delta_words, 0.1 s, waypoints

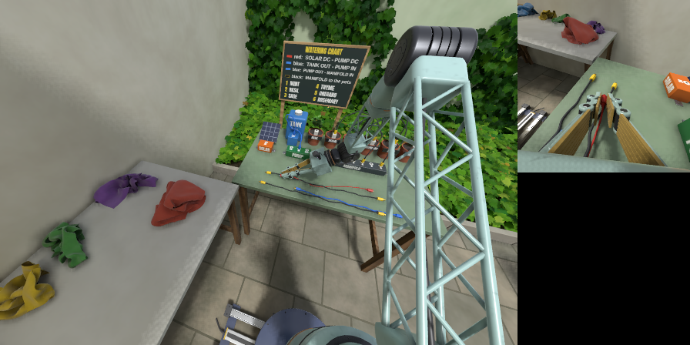R 159 732 682, -82 56 9, 9 -3 100, 14. Base. Camera 782, 0 73 69, 100 0 0

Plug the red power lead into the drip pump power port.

R right 10 up 44 away 38 tipaway 4 ccw 7 tipright 15 close 14 B500500500
